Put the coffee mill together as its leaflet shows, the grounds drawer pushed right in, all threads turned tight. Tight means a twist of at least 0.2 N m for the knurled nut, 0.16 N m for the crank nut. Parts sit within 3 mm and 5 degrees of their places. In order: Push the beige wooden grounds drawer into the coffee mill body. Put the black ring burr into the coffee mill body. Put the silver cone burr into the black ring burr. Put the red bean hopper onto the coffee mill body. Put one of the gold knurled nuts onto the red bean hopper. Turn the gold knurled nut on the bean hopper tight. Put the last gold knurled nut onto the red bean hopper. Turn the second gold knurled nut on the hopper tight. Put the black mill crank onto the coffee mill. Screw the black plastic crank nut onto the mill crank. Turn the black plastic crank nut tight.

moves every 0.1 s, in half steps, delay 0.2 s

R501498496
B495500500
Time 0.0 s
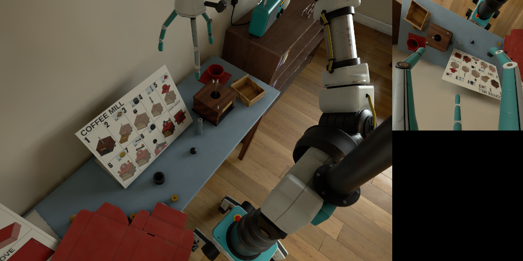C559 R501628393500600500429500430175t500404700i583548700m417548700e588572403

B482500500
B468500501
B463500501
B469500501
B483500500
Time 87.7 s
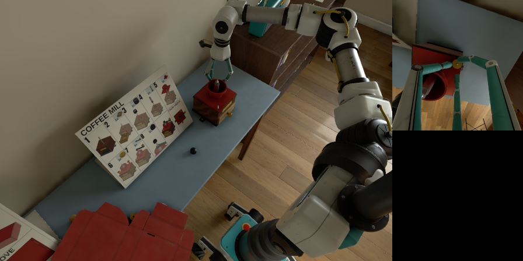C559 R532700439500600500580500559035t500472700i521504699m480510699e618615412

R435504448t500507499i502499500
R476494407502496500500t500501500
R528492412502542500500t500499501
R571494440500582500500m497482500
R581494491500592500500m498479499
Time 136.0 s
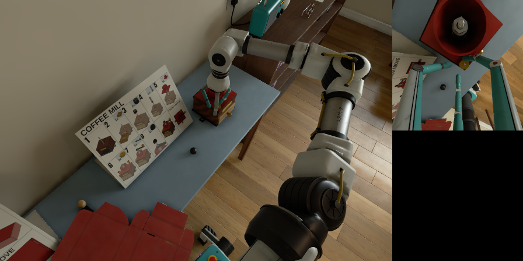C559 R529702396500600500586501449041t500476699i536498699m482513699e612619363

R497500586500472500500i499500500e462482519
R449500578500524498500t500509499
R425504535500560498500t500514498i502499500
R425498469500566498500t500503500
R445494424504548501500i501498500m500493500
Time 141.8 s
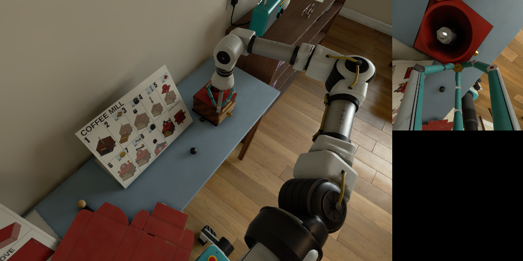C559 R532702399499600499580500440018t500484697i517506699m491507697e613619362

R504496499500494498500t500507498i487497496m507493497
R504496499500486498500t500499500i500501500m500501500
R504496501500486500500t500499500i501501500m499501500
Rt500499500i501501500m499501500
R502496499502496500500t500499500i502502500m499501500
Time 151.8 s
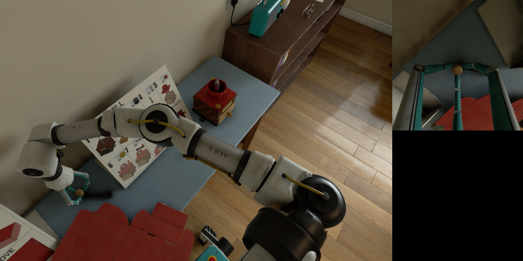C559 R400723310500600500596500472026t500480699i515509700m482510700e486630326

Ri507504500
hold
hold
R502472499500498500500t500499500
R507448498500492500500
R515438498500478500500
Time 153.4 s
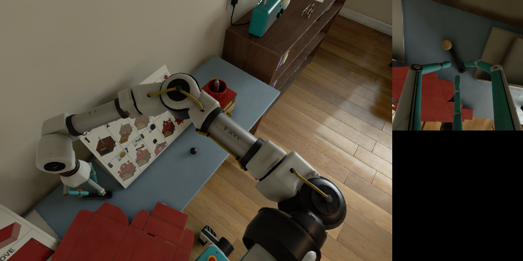C559 R418713311499600501577500564040t500474700i523514700m477513700e499619343

R521530497500468500500
R509526496
R503514497500494500500
R500502498
hold
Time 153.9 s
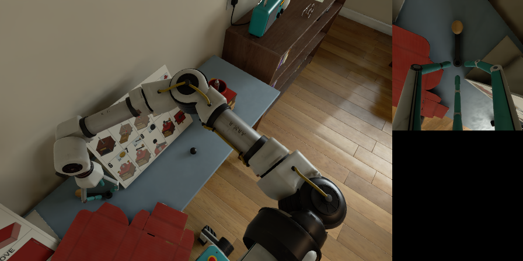C559 R425718311499600500547500588040t500474700i523514700m477513700e504622347

hold
R499518498500502498500
R499536498
R499550498499502498500
R499550498
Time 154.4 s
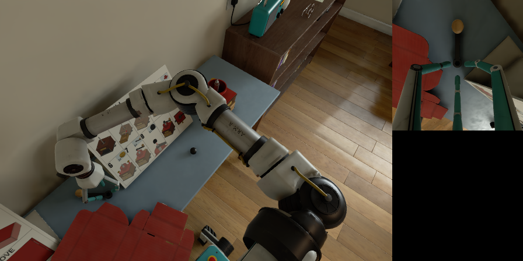C559 R425720311500600500546500589040t500474700i523514700m477513700e503622347

R499538498
R501526496500498500500
R500512498
hold
hold
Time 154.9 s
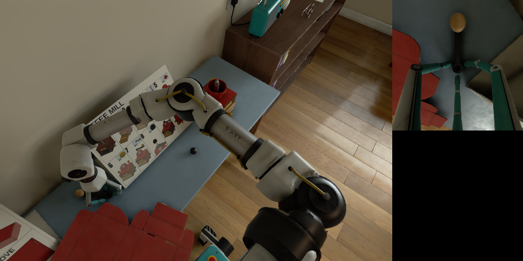C559 R425729311501600499547500588040t500474700i523514700m477513700e502628346

Rt500503500i497498500m503499500
Rt500505500i495497500m505497500
R499500498t500505500
Rt500505500i495497500m505497500
Rt500505500i495497500m505497500
Rt500505500m505497500
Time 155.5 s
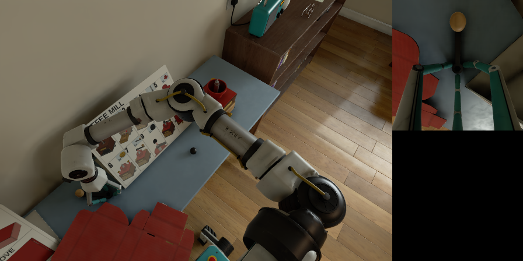C559 R425729311501600500546500589030t500478700i518511700m481511700e502629346

Rt500501500i499499500m501500500
Rt500512496i485491494m515491494
Rt500524490i470482485m530483485
Rt500533485i459476477m541476477
Ri460476478m540477478
Rt500530487
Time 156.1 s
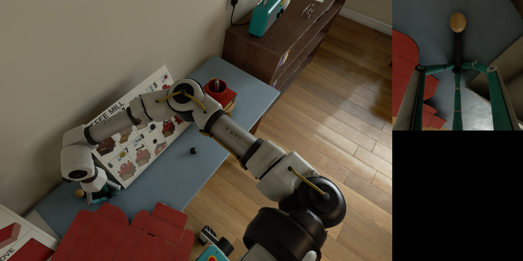C559 R425730311501600500546500589021t500483699i515509699m485509699e502629346

Rt500529488m539476478
R500498498502502500500
hold
hold
hold
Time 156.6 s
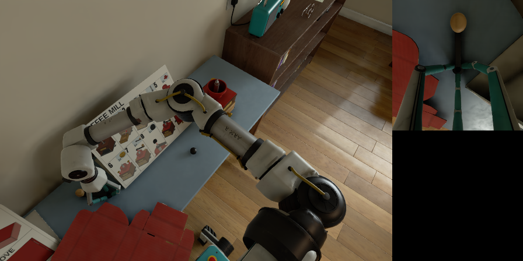C559 R425730311501600500547500588020t500485698i514509699m486509699e502629346

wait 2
R501466496
R501430496
R499382498
R500354498
R500344498e518418502
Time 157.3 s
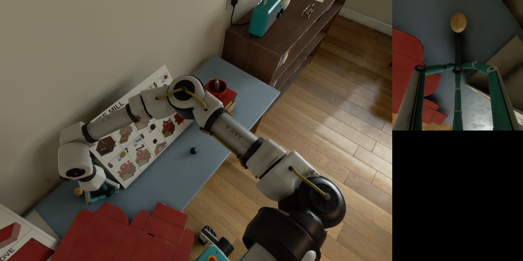C559 R425723311501600500547499588020t500485698i514509699m486509699e502626346

R505350497500502500500e518422501
R516376500498508500500
R536406505498514500500i459477477
R571438514498526500500
R602460520500538500500
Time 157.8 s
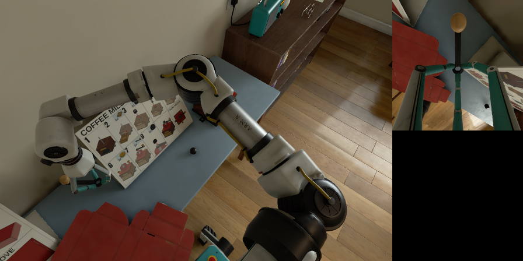C559 R426693311500600500549500587020t500485698i514509699m486509699e506610347

R628472524500548498500e607464560
R642478527499554498500e619466559
R644480532499556498500
R643480540499558498500
R632478558499560498500
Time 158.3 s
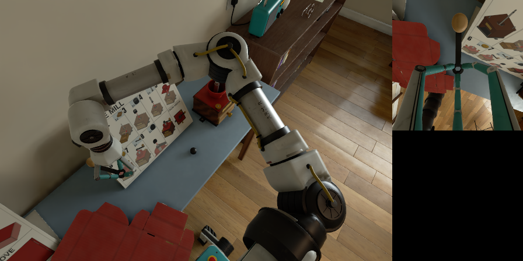C559 R453685317500600499576501565020t500485698i514510699m485509699e530600360

R619478577499562496500
R602480596497562495500e635500528
R590480609499564496500
R582480618499564496500
R577478620499564496500
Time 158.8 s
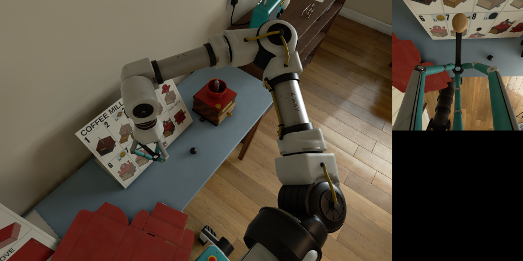C559 R476682332501600498596500530020t500485698i514510699m485509699e554599367

R576478622499562496500
R576478622501562496500e598516498
R579480621501562496500e590516494
R577478620501562496500t500528489i460475478e585512490
R577480620501564496500
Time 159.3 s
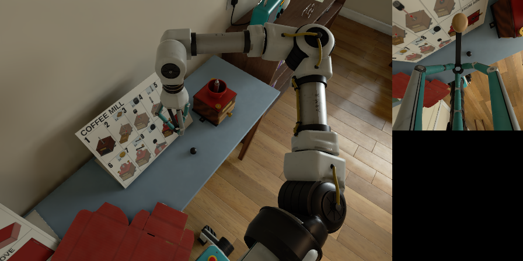C559 R495677361501600495598498479020t500485698i514510699m485509699e582602369

R577478620501564496500
R579480621501564496500
R577478620501562496500i460476477m540477478
R577478620501562494500e531508493
R577478620501562494500e522502493
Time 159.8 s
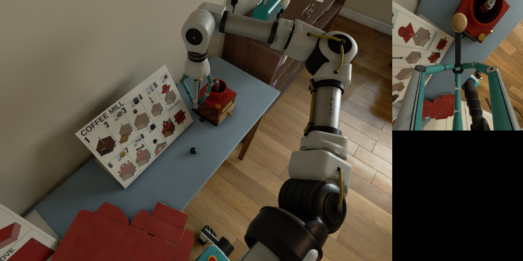C559 R510674385501600494580496440020t500484698i514510699m486509699e594605367

R574478616501560494500
R570482606503556495500
R558496589503546495500
R545510567503536497500
R529528542503522497500
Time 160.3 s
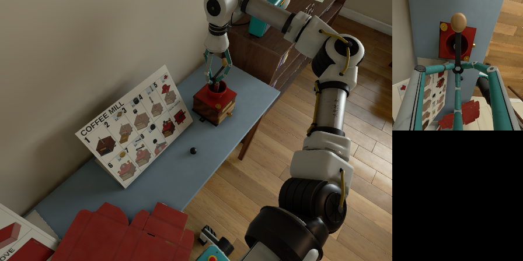C559 R525670411501600493546493412020t500484698i514509699m486509699e598606366

R515538522502512499500
R507530506
hold
R499502496
hold
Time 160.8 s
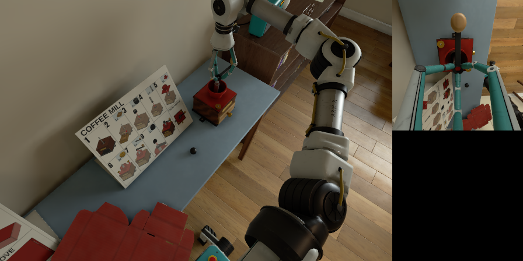C559 R530677419502600493534493406020t500484698i514509699m486509699e599609367

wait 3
R499494496
Rt500528489i459477477
hold
hold
R496502501493500494500
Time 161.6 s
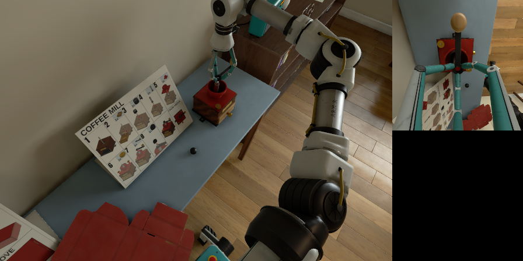C559 R530677418502600494534493406020t500485698i514510699m486509699e599609367

R495506505486500490500
R492514508484500490500
R494518507486500490500
R498518501
R500518500497500497500
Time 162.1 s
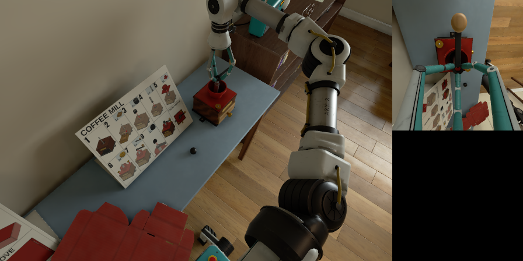C559 R529679419506599486533485407020t500485698i514510699m486509699e593609368

R500514498
R500510498
R501504496
hold
R502498492
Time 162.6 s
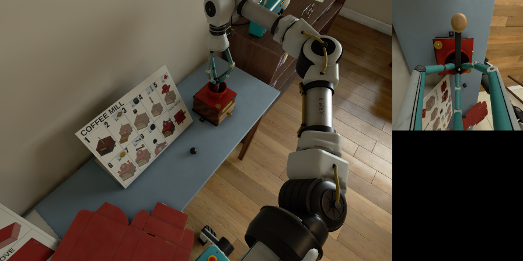C559 R529682420508598483533482407020t500485698i514510699m486509699e589610370

R502498490
R503498486504500501500
R503498486508500502500
R504498484513500505500
R504498484519500507500e547498487
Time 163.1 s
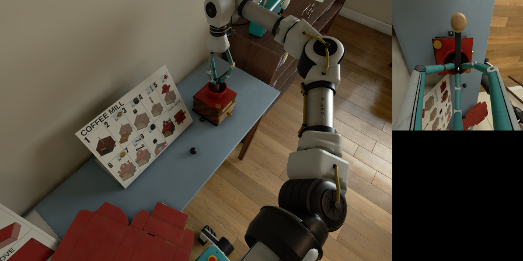C559 R530683419508598485533483407020t500484698i514509699m486509699e590610369

R503500486521500507500
R503500488519500507500
hold
hold
hold
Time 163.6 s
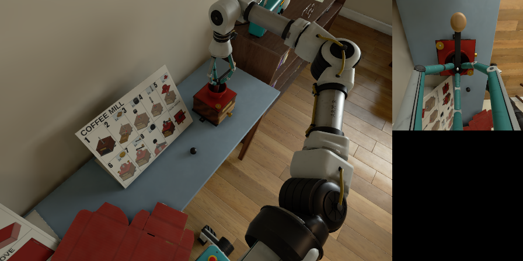C559 R530683418503600498534497406020t500483698i514509699m486508699e599610367

hold
R499500496500502500500
R499504498500504500500
R499506498500496500500
R498506500500486500500
R499502498500482500500
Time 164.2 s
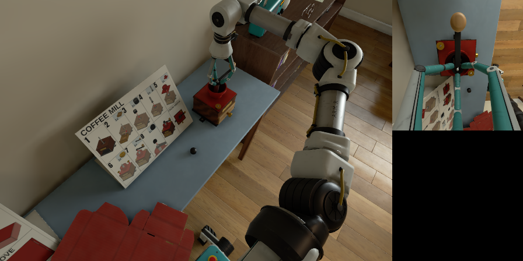C559 R530684419502600498533498406020t500484698i514509699m486508699e601610366

R499500498500484498500
hold
R499498498502498500500
R500498498502506500500
R501498496500512500500
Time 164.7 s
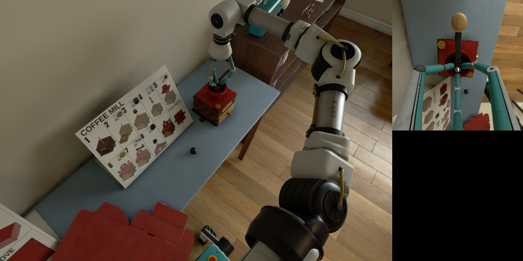C559 R530685419503600498542497409020t500484698i514509699m486508699e600611367

R501498496500510500500
hold
hold
hold
Rt500514496i478488491m521488492
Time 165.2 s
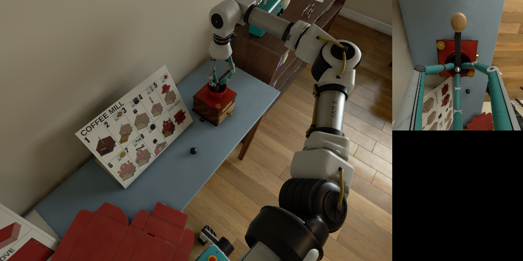C559 R530685419503600498537497407020t500484698i514509699m486508699e600611367

Rt500499500i500500501m500500501
R500498498500498500500i501500500m499500500
Rt500499500i501501500m499501500
R499498498t500499499i501501499m499501499
Rt500498500i502501500m499501500
Rt500494501i505502500m495503500
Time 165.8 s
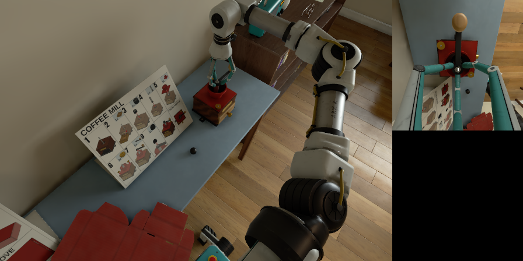C559 R530685419503600498538497407025t500481699i516511699m483510699e600611367

hold
hold
R500466494t500498500i502501500m498501500
R498440491t500498500
R491428477
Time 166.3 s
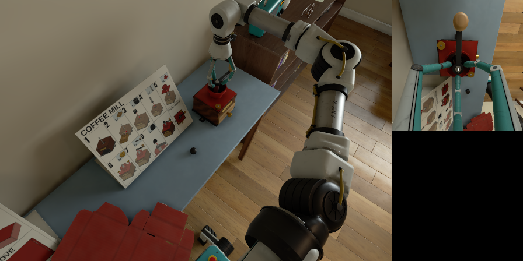C559 R530685419503600498538497407037t500475699i521513699m478513699e600611367

R484444457
R471484427
R461524401e514502495
R456564382500498500500
R453590375501498502500
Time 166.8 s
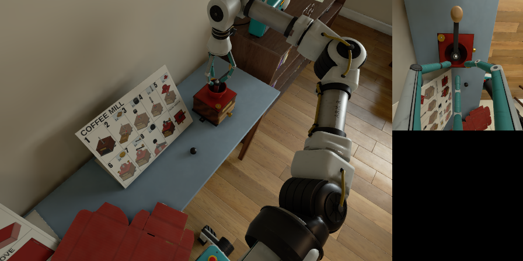C559 R527676411502600499538498407039t500474699i522513699m478513699e601608366

R452606372
R452610372
R450610370500498502500
R450608372e465518516
R454602379499498504500e457514516
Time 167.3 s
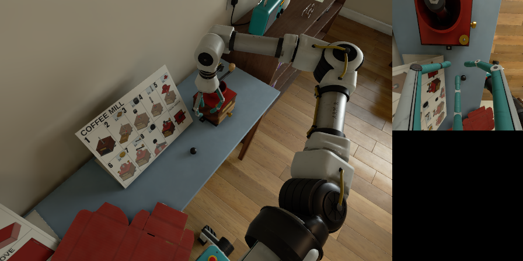C559 R516696385502600500539499408039t500474699i522513699m478513699e602612366

R461590393
R470570416e464522513
R479552437e474530512
R487528464e490528508
hold
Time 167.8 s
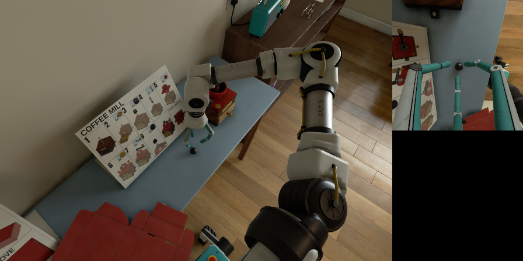C559 R508716363501600500539500408039t500474699i522513699m478513699e592615370

hold
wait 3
R500498498
R500498500
hold
hold
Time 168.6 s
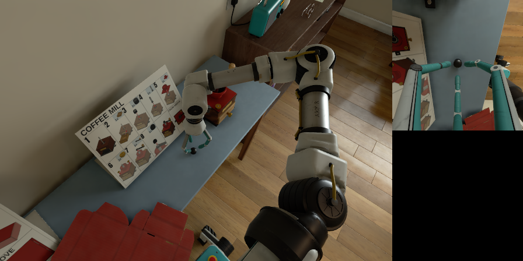C559 R506719360500600500540500408039t500474699i522513699m478513699e590618371

hold
R501516496502498500500
R501534494502496500500
R501548494
R501548496
